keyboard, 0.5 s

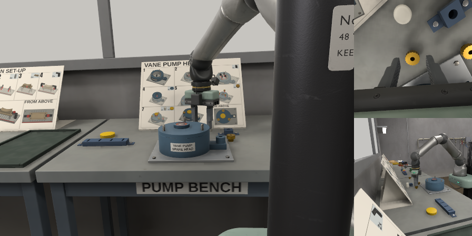R 79 228 868, 0 100 0, 82 0 -57, 44. Camera 272, -1 22 97, 100 4 0

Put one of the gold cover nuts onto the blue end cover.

> a1 f13
